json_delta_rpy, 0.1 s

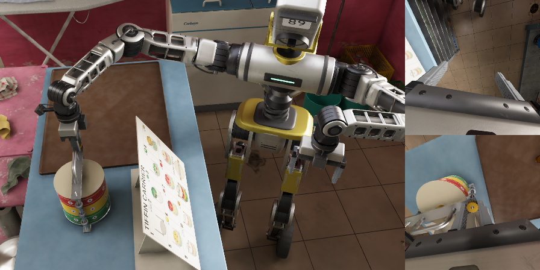R 423 -579 211, 0 1 -100, -94 -34 0, 25. L 379 137 265, 0 0 -100, 0 100 0, 110. Base. Camera 1174 2 1189, -67 -16 -73, -26 96 3

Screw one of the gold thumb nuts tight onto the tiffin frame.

{"right": {"position": {"x": -0.5, "y": -0.4, "z": 0.0}, "rotation": {"roll": 0.0, "pitch": 0.0, "yaw": -11.1}, "grip": 0.00}}
